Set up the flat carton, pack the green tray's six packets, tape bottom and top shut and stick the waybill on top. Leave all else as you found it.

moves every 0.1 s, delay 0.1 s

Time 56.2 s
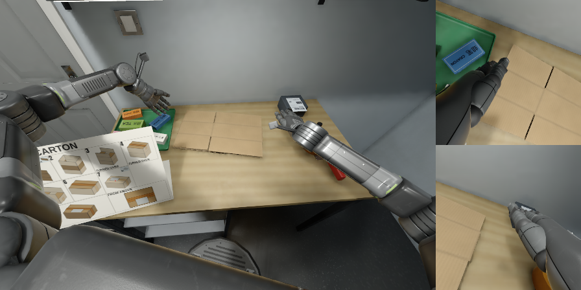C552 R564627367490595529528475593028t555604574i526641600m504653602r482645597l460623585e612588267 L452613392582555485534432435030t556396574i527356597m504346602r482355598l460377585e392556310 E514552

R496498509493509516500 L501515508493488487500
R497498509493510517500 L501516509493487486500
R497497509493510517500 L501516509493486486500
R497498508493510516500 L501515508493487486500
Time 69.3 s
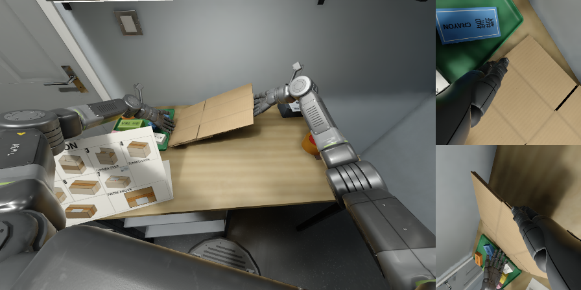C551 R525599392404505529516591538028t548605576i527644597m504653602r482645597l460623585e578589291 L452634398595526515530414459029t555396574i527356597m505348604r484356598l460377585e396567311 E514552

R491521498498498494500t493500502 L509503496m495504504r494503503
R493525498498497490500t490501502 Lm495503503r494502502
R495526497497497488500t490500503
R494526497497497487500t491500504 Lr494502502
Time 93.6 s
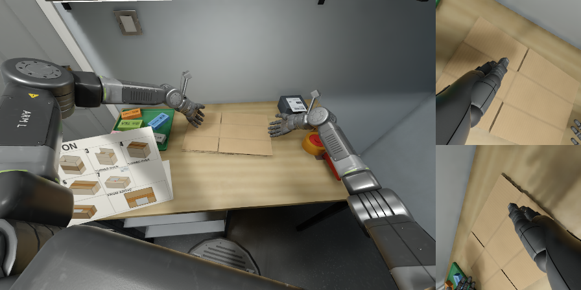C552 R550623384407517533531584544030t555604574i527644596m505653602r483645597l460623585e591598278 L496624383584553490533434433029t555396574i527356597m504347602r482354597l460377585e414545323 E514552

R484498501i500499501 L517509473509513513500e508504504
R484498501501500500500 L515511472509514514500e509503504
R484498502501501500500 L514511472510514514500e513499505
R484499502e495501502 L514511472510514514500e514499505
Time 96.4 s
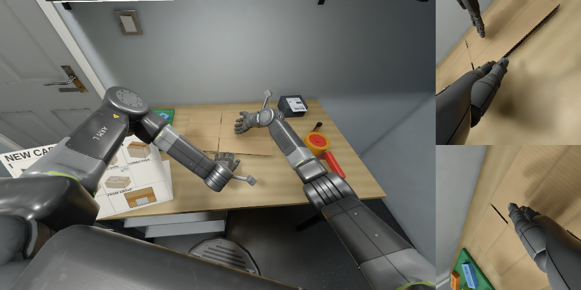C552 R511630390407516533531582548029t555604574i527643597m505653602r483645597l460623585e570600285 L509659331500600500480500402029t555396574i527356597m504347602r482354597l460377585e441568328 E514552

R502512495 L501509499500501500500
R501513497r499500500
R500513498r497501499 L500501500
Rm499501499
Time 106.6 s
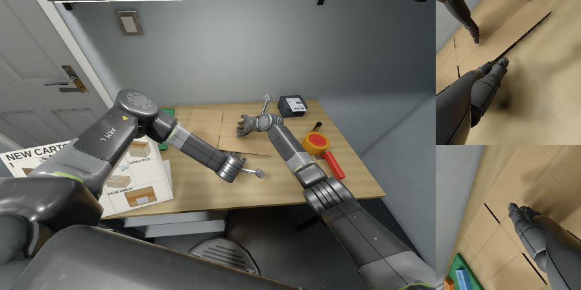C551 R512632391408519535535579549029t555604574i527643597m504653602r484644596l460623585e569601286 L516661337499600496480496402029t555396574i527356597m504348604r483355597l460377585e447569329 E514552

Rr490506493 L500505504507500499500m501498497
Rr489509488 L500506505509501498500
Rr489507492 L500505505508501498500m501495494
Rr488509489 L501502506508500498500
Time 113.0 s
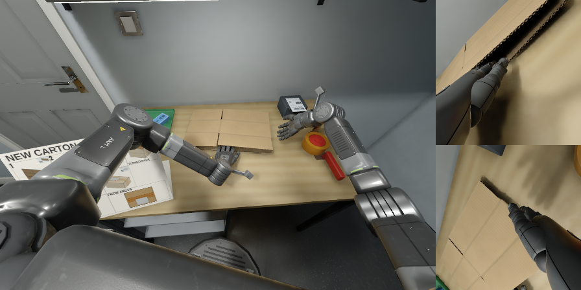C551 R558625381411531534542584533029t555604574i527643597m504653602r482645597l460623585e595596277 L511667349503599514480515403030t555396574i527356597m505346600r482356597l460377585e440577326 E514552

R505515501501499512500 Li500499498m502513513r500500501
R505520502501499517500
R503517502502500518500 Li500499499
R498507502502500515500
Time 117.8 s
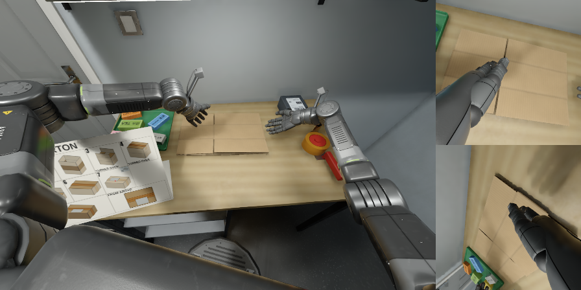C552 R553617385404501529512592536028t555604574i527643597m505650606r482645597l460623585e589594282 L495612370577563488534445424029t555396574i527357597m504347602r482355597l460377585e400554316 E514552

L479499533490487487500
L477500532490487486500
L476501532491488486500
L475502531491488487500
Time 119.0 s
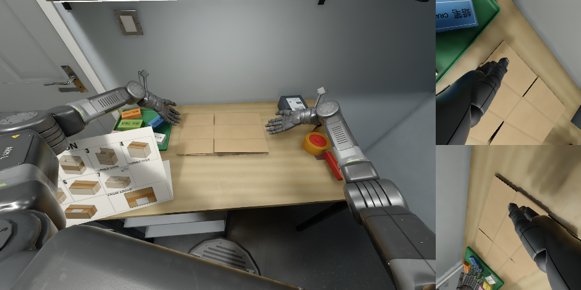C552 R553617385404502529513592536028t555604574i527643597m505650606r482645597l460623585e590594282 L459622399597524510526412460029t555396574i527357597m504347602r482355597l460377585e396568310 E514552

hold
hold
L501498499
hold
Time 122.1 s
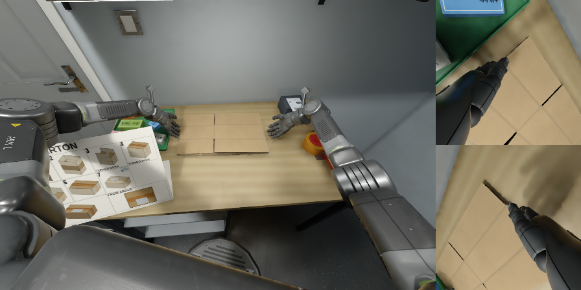C552 R551634388406530519535586538028t555604574i527643597m505651606r482645597l460623585e581587290 L463636392592536519540414467030t555396574i527357597m506346601r482354597l460377585e397561313 E514552

R487502499 Lr500499499
R490498499
R495488499500500504500 L503501498
R499478499500500508500m499501498 Lm498501501r500500499
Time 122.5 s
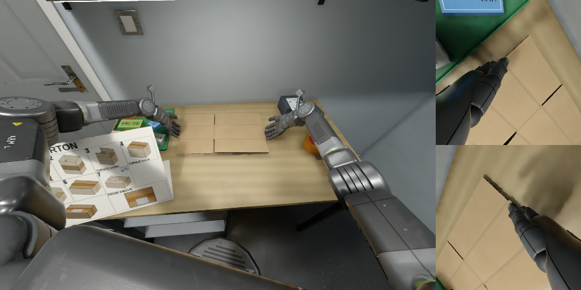C552 R548635388407530519536586538030t555604574i527643597m505653603r482645597l460623585e580589290 L463636392591536519540414467030t555396574i527357597m505346601r482353596l460377585e397561313 E514552

R500471499500500510500m499500499r500499502 Lr500502502
R498469500500499511500m499496503 Lr500501501
R497468500500499511500m499499499r501499502 Lm497501501r500502502
R495470499500499511500m499496503r501498502 Lr500501500
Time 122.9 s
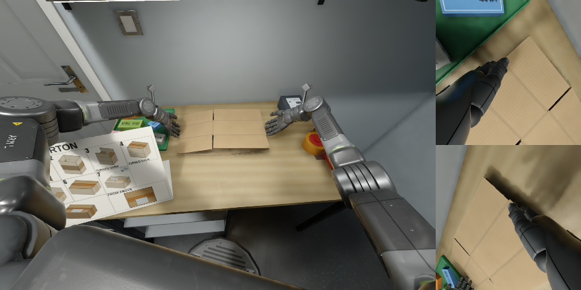C552 R548624389404520520526589537030t555604574i527643597m505654601r482646596l460623585e582588290 L463636393591537519541415467029t555396574i527357597m505347602r482355597l460377585e397561313 E514552

R493471499500499511500m499499499r501499502 Lm497501501r500501501
R491472499500499511500m499496503 Lm497501501r500500499
R489472499501499511500m498499498r500497503e501496501 Lr500500499
R489475499501499511500m498497501e501497501 Lm497501502r500500498
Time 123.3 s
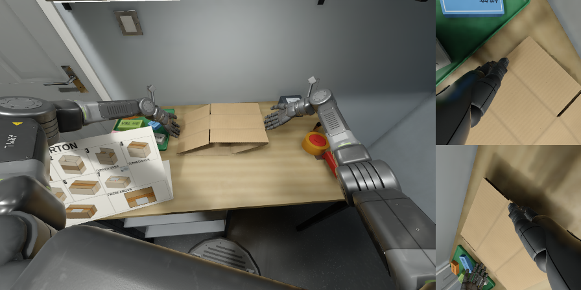C552 R547614389403510520517591537030t555604574i527643597m505654601r483647596l460623585e583586290 L463636393591537519541415467029t555396574i527357597m505347602r483355598l460377585e397561313 E514552

R491483499m498499498 Lr499500498
Rm498503494r500497503 Lm497501501r499499497
R498496498500499503500m500502499 Lm497500501r499498495
Rm501501500r500498503 Lr499497494
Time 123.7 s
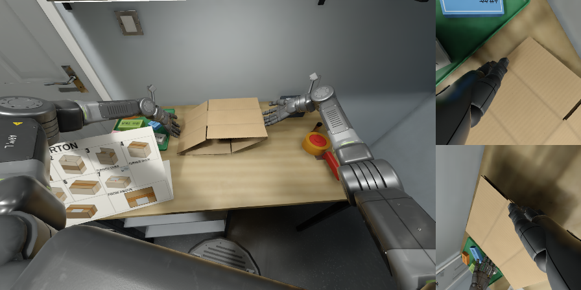C552 R545608389402503519510592537031t555604574i527644597m503656596r483644597l460623585e584585290 L463636393591537519541415467029t555396574i527357597m505346602r482354597l460377585e397561313 E514552

Rm501500502r500498503 Lm497501501r499497494
Rm501498504 Lm497500500r500500499
R494498499501500497500r500498502 Lr501502503
R484497500503500490500 L502501498m497502502
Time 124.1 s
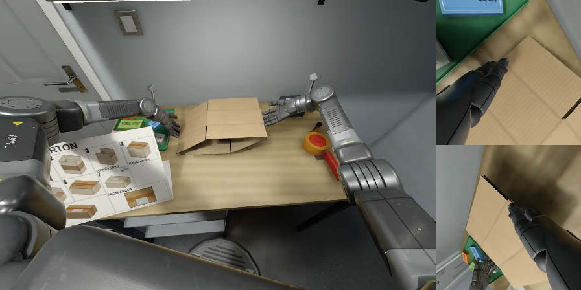C552 R544608389402504519511592537030t555604574i527644597m504654601r483645598l460623585e584586290 L463636393591536519541415467030t555396574i527357597m504345601r482354594l460377585e397561313 E514552

R476496500505500483500 L501500498r501502504
R472495500505500481500
R474496500505501482500m500499500l499500500 L501500498m497502503r500499500
R477497499505500485500r499499501 L501500498500499498500m497502503r500501501
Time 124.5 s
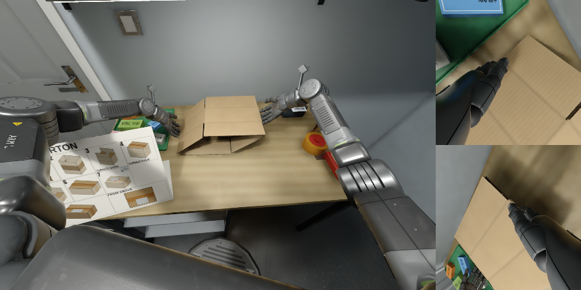C552 R535608389406527520533584542030t555604574i527644597m504654601r482644598l460623585e584586290 L463636393591536519540415467030t555396574i527357597m504346601r482354597l460377585e397561313 E514552

R480498499504500486500m500499501l499500500
R482498499504500487500m500499502r500499501 L502499498m498502502
R482498499504500487500m500500501 L502499499
R482499498504500487500m501499502
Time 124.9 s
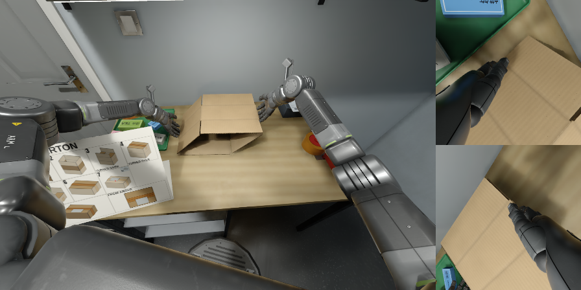C552 R529609389413544522549574546030t555604574i527643597m504654601r482644598l460624584e582584292 L463636393591536520541415467029t555396574i527357597m503347603r482355597l460377585e397561312 E514552

R482497498504500490500 Lm499501500
R482495498505499494500m501499501
R483493498505499498500m501498502r501500501 Lm500500499
R484493498505499500500l500499501 Lm500500499
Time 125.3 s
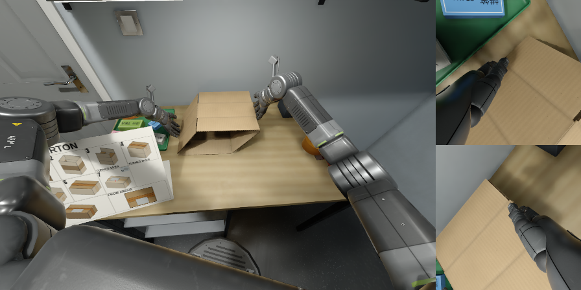C552 R523608389418552524556566550030t555604574i527643597m504655601r482644598l460624584e580583293 L463636393591536520541415468029t555396574i527357597m503347603r482355597l460377585e397561313 E514552

R484493498505499501500 Lm500500498
R483493498505499502500m501498502r500499501l501499501 Lm501500498
R483493498505499502500l501499501 Lm501499497
R484493498505499502500m500499501 Lm501499496
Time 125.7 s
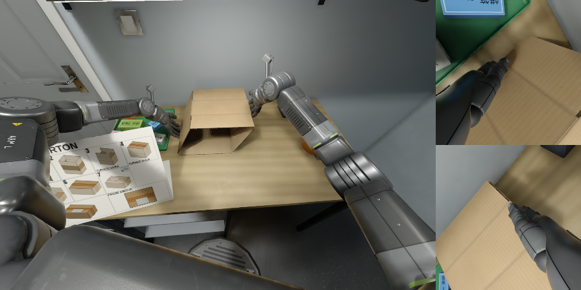C552 R517605389418550527556562555029t555604574i527643597m505653603r483645597l460623585e578584293 L463636393591536520541414468029t555396574i527357597m504347603r482355597l460377585e397561313 E514552

R485493497505499503500m499501499r500499501 Lm501498495
R485494497504499504500r499500499l500501499e497504498 Lm500498494
R485495497505499505500e498504498 Lm500497494
R485495497505500505500 Lm500499498
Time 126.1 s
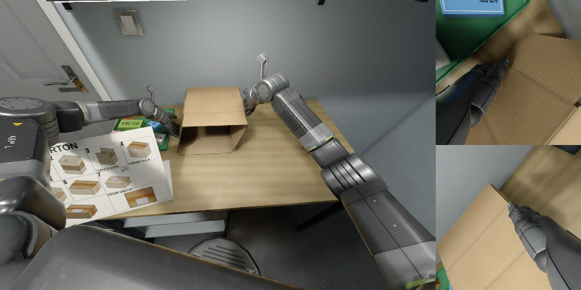C552 R510603388416545529553560560029t555604574i527643597m504653602r483643600l461623585e577586293 L463636393591535519540414468030t555396574i527357597m504345597r482354596l460377585e397561313 E514552

R486495496505500505500r500501497 Lm500500501r500501502
R486495496504499505500r500502496
R486495496505499505500r500502496 Lm499501502r500502503
R486495497505500505500r499502495 Lm499501502r500502502
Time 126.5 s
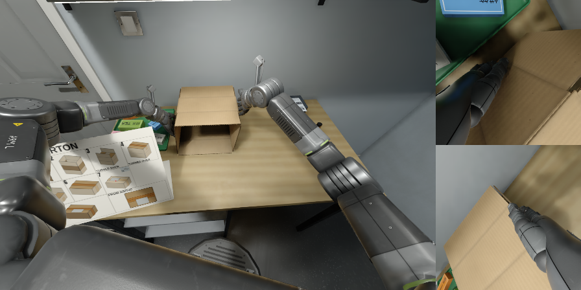C552 R505601387413538532549559564030t555604574i527643597m504653602r483643600l460623585e576589291 L463636393591536520540414468030t555396574i527356597m505345598r482354597l460377585e397561313 E514552

R489496497504500504500r499503494 Lm499501502r500502502
Rr499503494 Lm499501502
R499498499r500501497 Lm499501502
Rr500500502l499499501 Lm499501502
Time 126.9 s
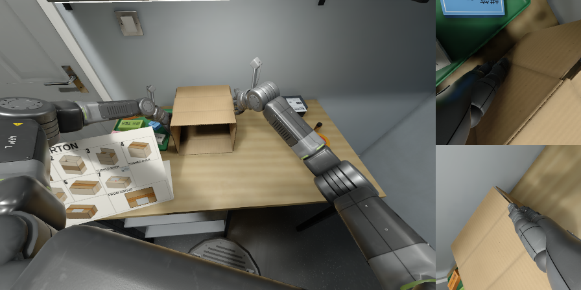C552 R502600387412534533547559566030t555604574i527643597m504654601r482647593l461624584e575591291 L463636393591536520540414468030t555396574i527356596m505346600r482355597l460377585e397561313 E514552

Rr500500502 Li500501501m499501502
Rr500498503 L502498497500500498500m499500501
R502500501499499501500r501498503 L501494494502500497500m499501502
R504501503497499502500m501499501l500499502 L499488491505499496500m499502502r500502502
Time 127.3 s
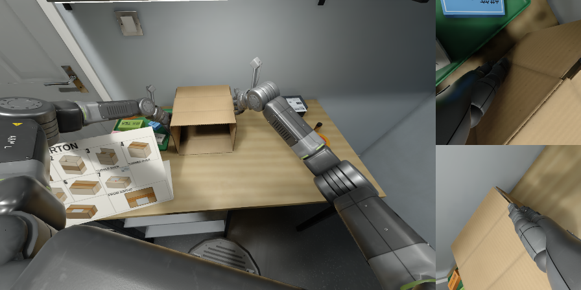C552 R502600387412534533547559566030t555604574i527643597m504654601r482646596l460623584e574591291 L463636393591535520540414468030t555396574i527356596m505345600r482355597l460377585e397561313 E514552

R504503504496499502500r500499501 L498484490507498496500m499502502
R504505504496499502500 L499481492507498498500
R503508504495499501500l501497503 L502480496506499502500m500501502
R502511505495499500500l500499501 L505478499505500506500m500500501r499500500
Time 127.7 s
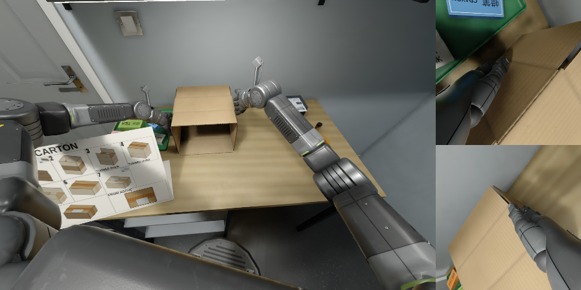C552 R503602389411534530545563563029t555604574i527643597m505653602r482645597l460623586e574589292 L462630390592531525538416461029t555396574i527357597m503347602r482356598l460377585e392559309 E514552

R501512506494500500500l500497502 L507477501505500508500m501500500r500499500
R501513506494500500500l499500499 L507476502505500508500m501500499
R500512505494500500500 L506477502505499507500r501500500
R499511504495500500500 L505478502504500505500
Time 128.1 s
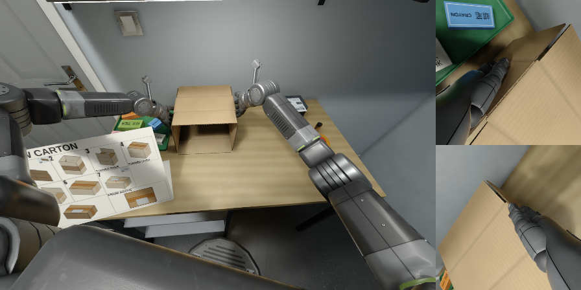C552 R503608392411537526545568557030t555604574i527644596m505653602r482645597l460622586e569587294 L464621391588539528548424456029t555396574i527357597m504348604r482355598l460377585e393548310 E514552

R499510503496500500500l500501499e492493506 L504480502504500502500
R498509503496500500500m499500500l501500501e493491505 L503481502504500500500r500498497
R498507502497500501500i499499501l500501500e494492505 L504485501503500500500
R497504501497500501500e494491505 L505487500503500500500m501498496r500498496
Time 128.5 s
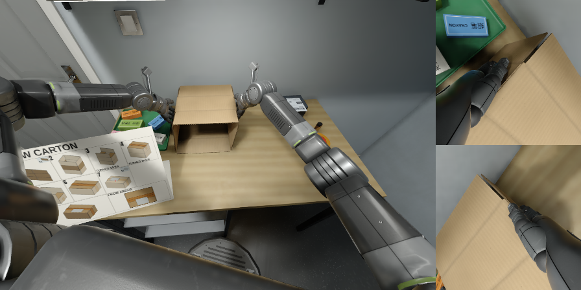C552 R503612394411539524545571553030t555604574i528645595m504653602r482645597l460623585e567584296 L465614393587540530550427453028t555396574i527357597m504348604r483357600l460377585e392545309 E514552

R496503499e496493504 L506493499m501498496r500498496
R495500499t498501500i499497504l501498502e497494503 L506497499m501498496r500498496
Rl501497503 L505498499500501499500m501498495r500499497
Ri499496505l500498502 Lm501498495r500500497
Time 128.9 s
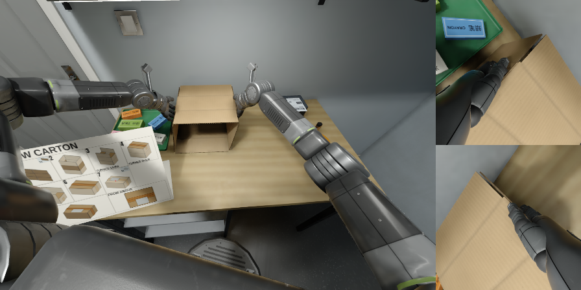C552 R502612394411540524546572552031t556604574i527645594m504653602r482645597l460623586e567582297 L465613393586540531550428452029t555396574i527357597m504346602r482354597l460377585e392545309 E514552

Rt499501500i499497504l500501499 Lm501498495r500502500l500500501
Lm500499496r500501499
Rl500501498 Lm499502503r500502502
R499494497t499500500i499497503l500499500 L504493498m499505507l500501501
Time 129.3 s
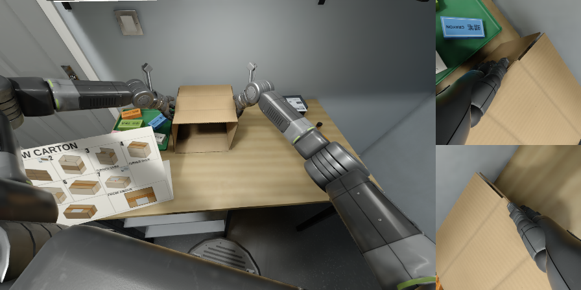C552 R502612394411540524546571552030t557604574i527645595m504653602r482645597l460623585e567581297 L466613393587539530550428452031t555396574i526356596m505344596r482354593l460376584e392545309 E514552

R500483497t500500501e505489503 L506482499r500502503
R508476496500500501500t499500501i499497503e515486502 L514476498501502499500m500501502r500502503l500501501
R520479492500502501500i499494505m501500500l500499501 L526479495501503499500m500501502r500502503l500501501
R531489487500503501500t499500500i499494506 L538489492500504499500r500502503l500501500
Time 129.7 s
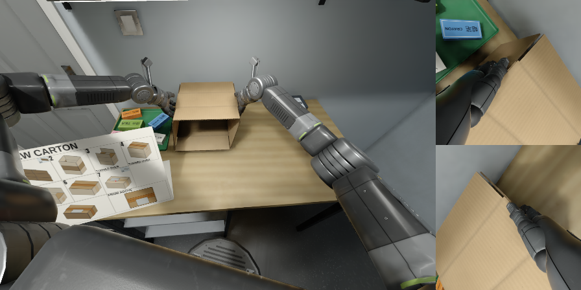C552 R506606393412540526547572551031t557603575i526645595m504654602r482645597l460623585e573578297 L470606392587540529549428451030t555396574i527357597m504345600r482354595l460377586e393542309 E514552

R539494484500503501500 L546494491500505499500m501502503r501502503
R542497483500503502500i499492508 L550498491500505499500m501502503r501502504l500500499
R543498484500503502500t498501500 L551498491500505498500m501502503l501500499
R542499483500504502500i500492509l500500501 L551498490500506498500m501502503r501501502l501500499e529499519
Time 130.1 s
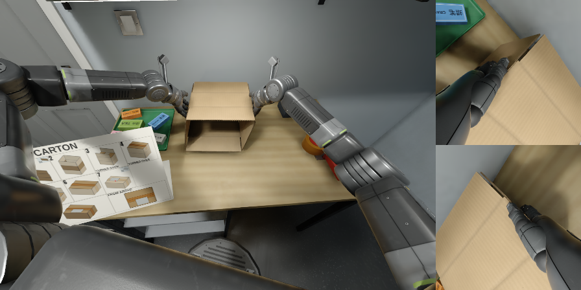C552 R520606389413540530550572549031t557603574i526644595m505654602r482645597l460622585e583580293 L484605390588540525547428449030t555396574i527357597m504346601r482354596l460377586e398542314 E514552

R541498483501504501500t497501500 L551498490500506498500r501503504l501500498
R541498483500503501500t497501500 L551498490501506499500l500499498
R543497483500503502500t497501500i501493507 L552499490501506498500m501501502l500499497
R542498483500503502500i501493508 L552499490500505498500r501503503l499498496e535502516
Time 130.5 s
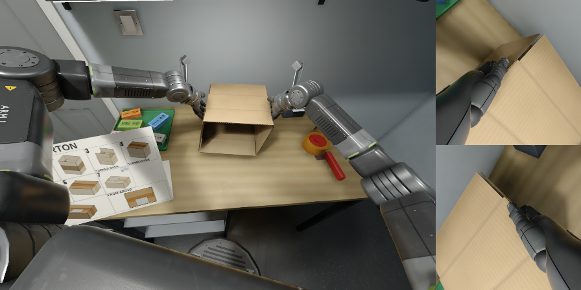C552 R540605383416540537554572545030t556604574i526644595m505654602r482645597l460623585e599584283 L504606386590541518543429445030t555396574i527357597m504345600r482354596l460377585e411542322 E514552

R542498483501503502500l500501500 L552498490500505498500l499498495e537500515
R542499483501503501500 L551498490500506498500m501503504l499498496
R542498484500503501500t497501500i501492509 L548498490500506498500r501505505l499498495
R532498487500503502500 L538499491r501505506l499497493
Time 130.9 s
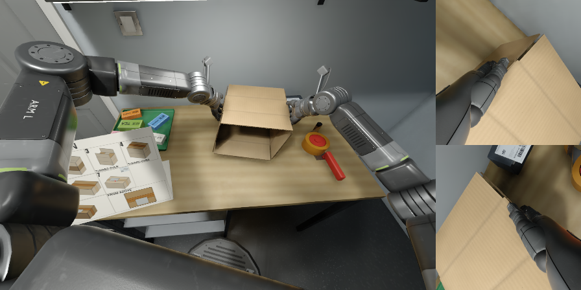C552 R558606377419540542556571541030t556604575i526644596m505654602r482645597l460623586e609584273 L522606383591540512540429442030t555396574i527357597m504345601r482354596l460376584e424542327 E514552

R516498492 L522498494500503498500r501505506l499497495
Rt497502500 L508499497r501505506l500499499
Ri502492508l500501498 Lr501506506l500501501
Lm500503503r501506506
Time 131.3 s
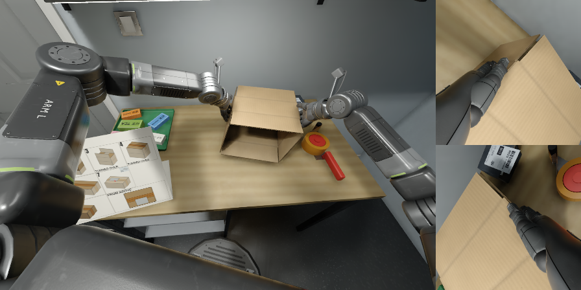C552 R563606376419539544557572540030t556604575i526644596m505654602r482645597l460622586e611584270 L527606383591540511539429442030t555396574i527357597m504345601r482354596l460375582e427543328 E514552

Rt496502499 Lr501506507l500501501
Rl499501497 Lm500503502l501502502
Rt498501499l499501496
Rt497501500 Lm501504503r501507507
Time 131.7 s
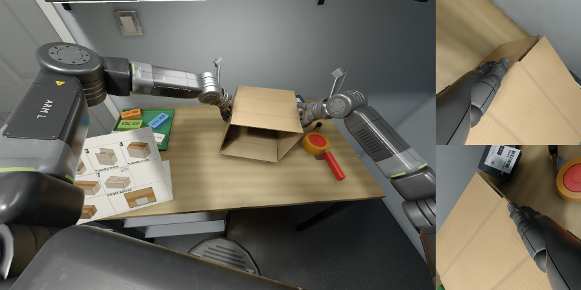C552 R563606376419540544557572540029t556604574i527644597m505654602r482645597l460623586e611584270 L526606383591540511539429442029t555396574i527357597m504346601r482354597l460377585e427543328 E514552

Rl500501497 Lm501505503r501506506 B499499502
Rt496502500l500500501 Lm501505504r501506507 B497499504
Rl500501501 Lr501506507 B496498505
Rl500499502 Lm500502503 B495497506
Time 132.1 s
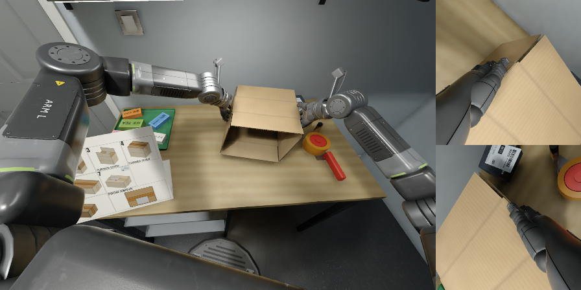C552 R563606375419540544557572540030t556604574i528644596m505654602r482645597l460623584e612584270 L527606382591540511539428442029t555396574i527357597m505348601r482355597l461377585e428542327 E514552

Rt497501500i500492509 Lm500503504r502505505 B494497507
B493497508
Rt496501500 Lm500504505r502506506 B492496509
Ri500493508 B491495510
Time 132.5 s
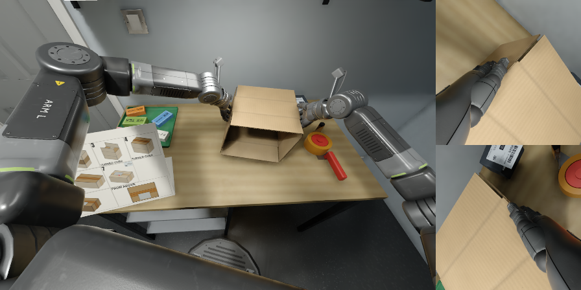C552 R563606375419539544557572540030t556604574i527644597m505654602r482645597l460622585e612584270 L526606382591540511539429442029t555396574i527357597m505347601r482355597l461377585e428542328 E514552

Rt496502500i500493507 Lr502507507 B491495511
Rt496502500 Lm500504505 B491495511
Ri500492508 Lr502506506 B491495511
Ri500492508 Lm500504505 B491495511
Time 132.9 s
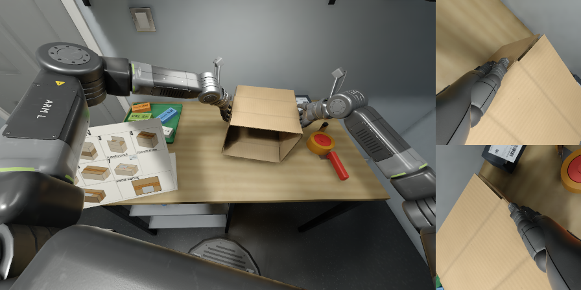C552 R563606376419539544557572540029t555605574i527644597m505654602r482645597l460622585e611584270 L526606383591540511539429442029t555396574i527357597m504348603r482356598l461377585e427543328 E514552

Rt495501501 Lm500503504 B491496511
Ri500491508 B491496511
R495498499t497500501 Lm500502503 B492496510
Rt498500501 B493496509
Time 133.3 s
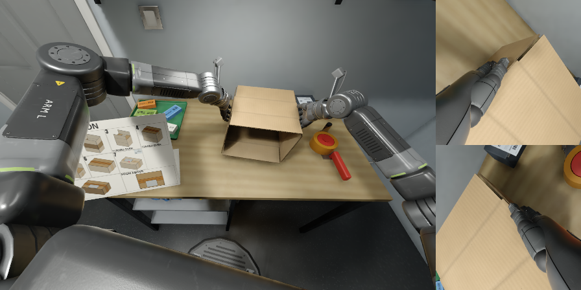C552 R563606376419540544557572540029t554605574i526643597m505654602r482645597l460622585e612584270 L526606383591540511539429442029t555396574i527357597m504347603r482356598l461377585e428543328 E514552

Ri501491509 Lm500502502 B493496507
Rt498500500i501491509 Lm501505505r502505506 B494497507
Rt498500500 B495498506
Ri501492508 Lm501502502 B497498504
